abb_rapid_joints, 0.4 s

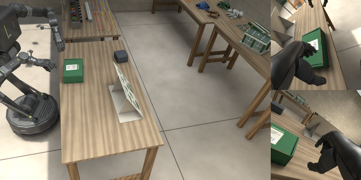R joints 36 62 -64 138 -5 -63 78, 416 -179 195, 46 11 -88, 87 12 47, 32, tips 15 14 125, 15 79 125, 7 43 74, -10 40 66, -22 39 60. L joints 55 53 -61 126 67 -66 9, 370 119 195, -1 3 -100, -54 84 3, 78, tips 15 0 125, 21 -94 126, 4 -93 125, -12 -94 122, -27 -95 107. Torso joints 375. Base. Camera 1044 -1487 1324, 2 72 -70, 99 5 9
T_ROB_R: MoveAbsJ [35.9,62.4,-64.4,137.8,-4.5,-62.8,77.8], vmax, fine, tool0;
T_ROB_R: g_MoveTo 31.9;
T_ROB_R: Set_thumb [14.9,14.3,124.5];
T_ROB_R: Set_index [15.3,79.0,125.1];
T_ROB_R: Set_middle [6.6,43.2,73.8];
T_ROB_R: Set_ring [-10.0,39.9,66.1];
T_ROB_R: Set_little [-21.5,38.9,59.8];
T_ROB_L: MoveAbsJ [54.7,53.2,-61.4,125.8,67.1,-66.0,9.2], vmax, fine, tool0;
T_ROB_L: g_MoveTo 78.1;
T_ROB_L: Set_thumb [14.7,-0.1,124.6];
T_ROB_L: Set_index [21.3,-93.5,125.8];
T_ROB_L: Set_middle [3.7,-92.9,125.0];
T_ROB_L: Set_ring [-12.2,-93.6,122.1];
T_ROB_L: Set_little [-27.5,-94.6,107.2];
Set_torso [374.7];
Set_base [0.0,0.0,0.0];

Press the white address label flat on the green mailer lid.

T_ROB_R: g_MoveTo 32.5;
T_ROB_R: Set_thumb [15.0,13.5,124.8];
T_ROB_R: Set_index [15.1,78.8,125.3];
T_ROB_R: Set_middle [6.6,43.6,72.9];
T_ROB_R: Set_ring [-10.2,40.1,65.3];
T_ROB_R: Set_little [-21.1,39.2,59.1];
T_ROB_L: MoveAbsJ [54.6,53.3,-61.4,125.6,67.3,-65.9,8.9], vmax, fine, tool0;
T_ROB_L: g_MoveTo 78.4;
T_ROB_L: Set_thumb [14.7,-0.2,124.7];
T_ROB_L: Set_middle [3.7,-93.0,125.0];
T_ROB_L: Set_ring [-12.1,-93.8,122.1];
T_ROB_L: Set_little [-27.5,-94.4,107.5];
